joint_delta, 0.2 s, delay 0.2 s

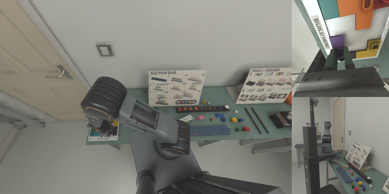R joints -59 44 116 1 20 -17, 264 335 46, -1 0 -100, 96 -26 -1, 21. Torso joints 571. Base. Camera 7 146 785, 52 -16 -84, -30 -95 0

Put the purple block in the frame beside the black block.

R500519493501487499479 B500500500
